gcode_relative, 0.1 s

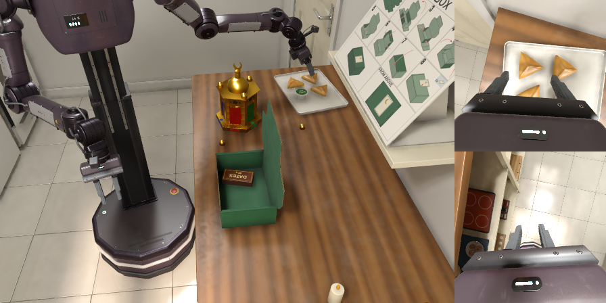R 501 -73 942, 40 0 -92, 0 -100 0, 35. L 72 830 937, 4 41 -91, 99 -11 0, 90. Base. Camera 1338 6 1796, -70 24 -67, 36 93 -4

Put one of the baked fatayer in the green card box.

T1 G91 G1 X-0.1 Y-0.5 Z0.0
T2 G91 G1 X2.8 Y7.8 Z-16.3 A0.0 B0.0 C0.2 S89.8
